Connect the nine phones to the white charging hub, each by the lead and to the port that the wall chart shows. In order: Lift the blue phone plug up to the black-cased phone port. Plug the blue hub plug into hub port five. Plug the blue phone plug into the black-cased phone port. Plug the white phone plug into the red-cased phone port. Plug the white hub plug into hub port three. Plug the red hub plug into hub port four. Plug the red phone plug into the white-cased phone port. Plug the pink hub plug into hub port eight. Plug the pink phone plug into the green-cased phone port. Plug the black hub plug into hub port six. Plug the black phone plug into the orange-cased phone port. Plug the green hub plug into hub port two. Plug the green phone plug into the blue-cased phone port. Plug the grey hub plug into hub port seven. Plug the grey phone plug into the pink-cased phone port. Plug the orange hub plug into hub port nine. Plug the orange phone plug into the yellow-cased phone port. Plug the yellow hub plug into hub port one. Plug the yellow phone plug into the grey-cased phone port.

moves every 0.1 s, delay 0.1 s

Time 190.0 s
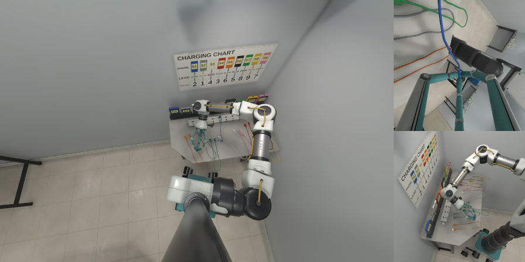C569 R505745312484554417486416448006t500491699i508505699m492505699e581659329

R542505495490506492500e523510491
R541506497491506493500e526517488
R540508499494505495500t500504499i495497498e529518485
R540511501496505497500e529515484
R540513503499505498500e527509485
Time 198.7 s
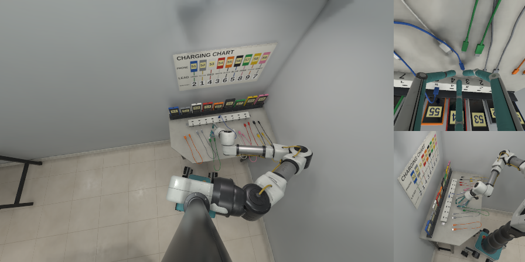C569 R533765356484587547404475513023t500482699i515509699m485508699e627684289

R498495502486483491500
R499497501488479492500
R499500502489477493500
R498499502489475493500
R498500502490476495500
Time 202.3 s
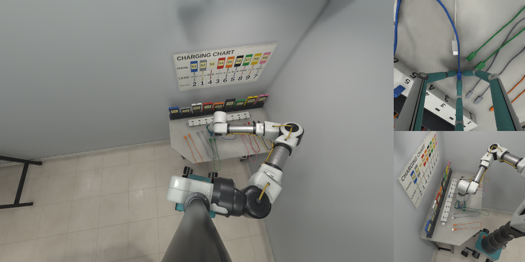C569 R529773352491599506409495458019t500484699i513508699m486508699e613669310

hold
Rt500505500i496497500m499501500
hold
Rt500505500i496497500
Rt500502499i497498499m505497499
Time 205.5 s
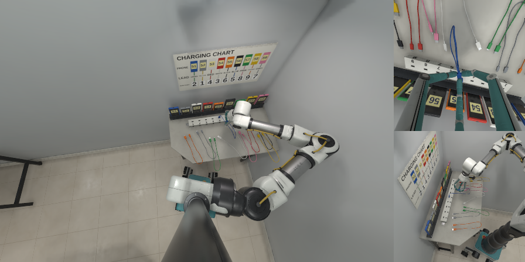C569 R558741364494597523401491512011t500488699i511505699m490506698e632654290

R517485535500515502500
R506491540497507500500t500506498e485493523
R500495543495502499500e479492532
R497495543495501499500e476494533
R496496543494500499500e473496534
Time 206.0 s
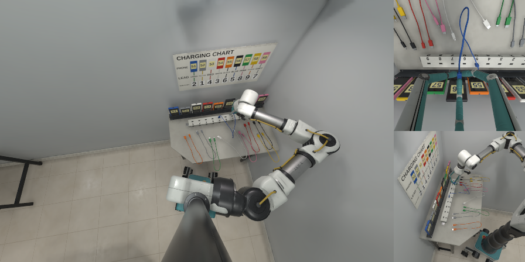C569 R566735379496597524407488534011t500488699i510506699m489506698e629652294

R497496537495500499500e475498529
R497497528496500499500e480498522
R498497516
hold
R499498501
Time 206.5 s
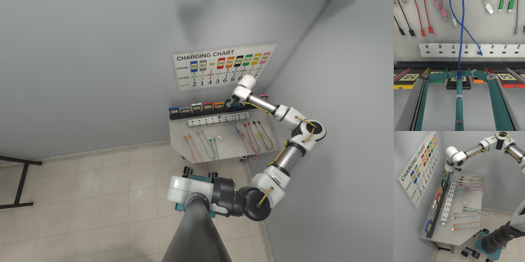C569 R565734393497599517407491535011t500488699i510506699m489506698e619650306

Rm501499500
hold
hold
R499499499t500505499i494494497m501499500
Rt500504499i496495498m499500500
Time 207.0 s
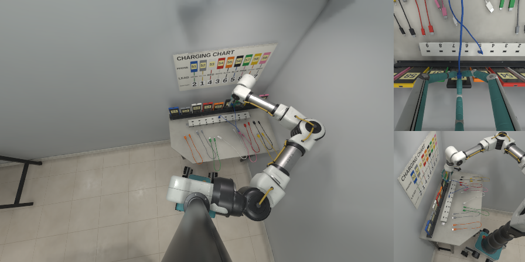C569 R565734394497598517407491535011t500488699i510506699m489506699e619650306

Ri495495498
hold
hold
R498499504
R498500509
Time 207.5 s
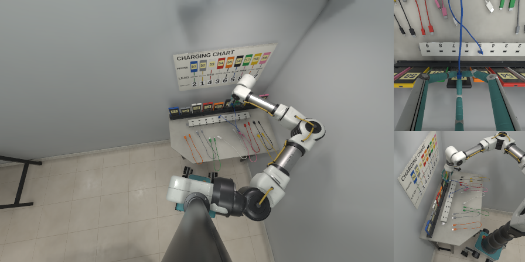C569 R565734394497598517407491535012t500488699i510506699m488507699e619650306

R497500513i496495498
R497500513
R497496510501500500500
R497493506503500500500
R498490504506500500500
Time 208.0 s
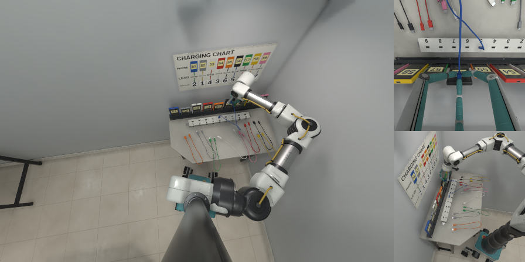C569 R565734399497598517407491535012t500488699i510506699m488506698e616651309

R498490503508500501500t500504499i495496498m502499499
R498491503510500501500
R498492502512500502500
R499494502513500502500
R499495502514500503500
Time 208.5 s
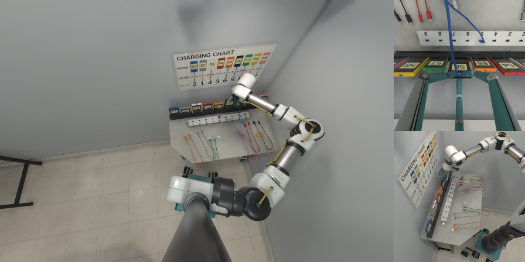C569 R564731401496596529407486534011t500488699i510506699m490505698e620651305

R498496503516500503500e518508480
R498497503517500503500e518511479
R498498499518500503500
R499499496518500503500i496497499m501500500
R499500496513500502500
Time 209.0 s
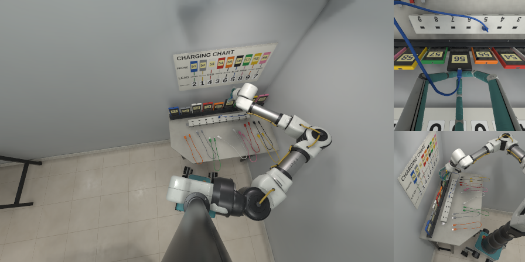C569 R564729404492586550408475529011t500488699i510507699m490505697e627655297

hold
hold
R498499500501500500500
hold
hold
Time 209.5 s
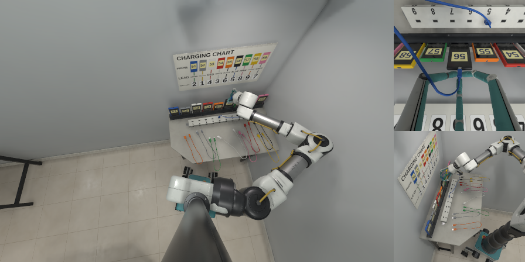C569 R564729404491580559408470526010t500488699i509507699m491505697e630659293

hold
R499497496t500504499i495495498m501499500
R499496493t500506498i493494497m504498499
R500491491t500507498i492494497m504497499
R499488493499500500500
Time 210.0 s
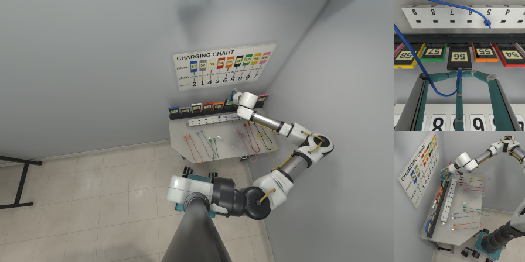C569 R564728403491580560408470526009t500488699i509507699m492505697e631659292

R499488498493500499500t500508497i491492496m505497498
R499491504485500497500t500510496i489490495m506497497
R498494510477500496500t500511497i488489495m508496497
R496495513473500495500t500511496i488489494
R494495513475500496500t500513496i486487493m509495496
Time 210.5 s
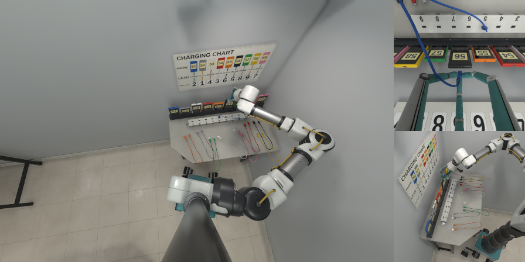C569 R564726403493589544408478531005t500490699i507509699m495503696e623651301

R494496510481500497500t500514495i484486492m511494495
R496497506489500498500t500515495m512493495
R499499501495500499500i484485492
R500499499
hold
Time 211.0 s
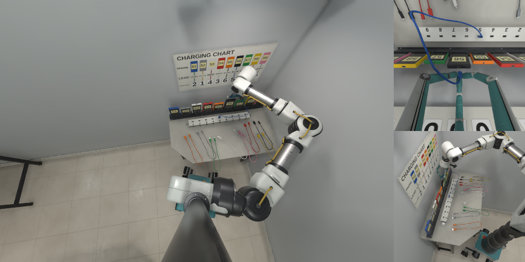C569 R564725405496597524407488534004t500490699i506509699m496502696e615647309

hold
hold
hold
hold
R499499499498497499500e496496503
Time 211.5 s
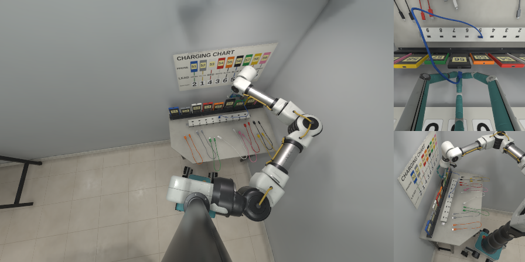C569 R564725405496597524407488535004t500490699i506509699m496502696e615647310

R499500499496495498500
R499500499494491498500
R499500499492490497500
R500500499492490498500
R500500499493491498500
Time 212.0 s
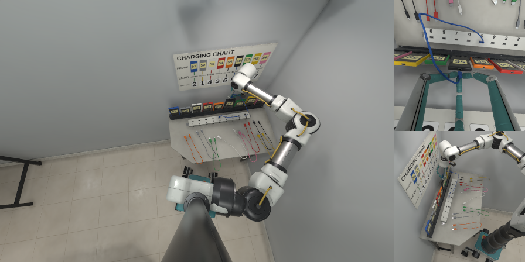C569 R564726404497599515403493524004t500490699i506509699m496502696e610646313

R499500500
R499501500
hold
R499501500
hold
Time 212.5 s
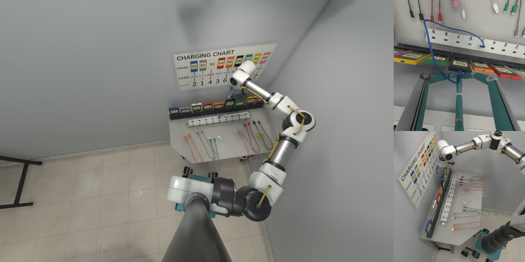C569 R564727404497599511402495520004t500490699i506509699m496502696e609646314

R499500499
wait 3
R499499499
R499500498500501500500
R499501499
R499501499
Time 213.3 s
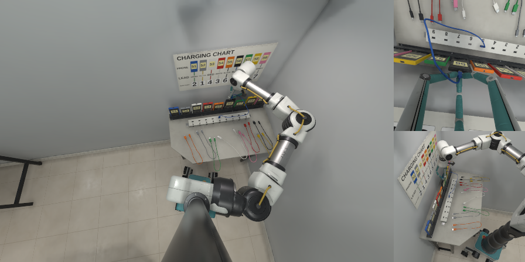C569 R565727404497599511402495520004t500490699i506509699m496502696e609646314

R498501500
R498501500
hold
R499501499
R499501498500499499500t500513495i488486493m510496496
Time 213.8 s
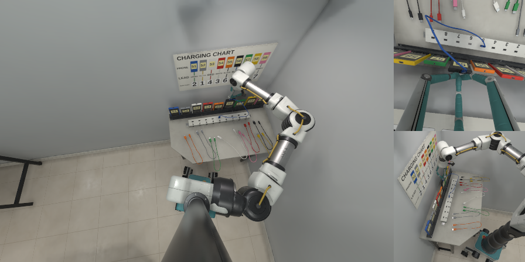C569 R564728404497599511402495521000t500494698i500507697m498499695e609647315

R499501498500498499500
R499501498500500500500t500498502i506496503m495505505
R498500499500502500500t500501502i503495503m497504505
Rt500503501i502494502m498503504
Rt500506500m503500501
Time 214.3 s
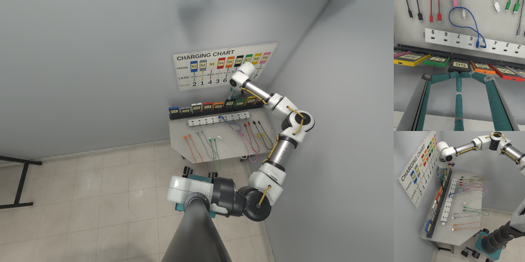C569 R564729404498599511402495521000t500493700i505504700m494503700e608647315

R499499499t500507497i491494496m509496496
Ri492495497m508496497
R499499499t500506498
Ri492495497
hold
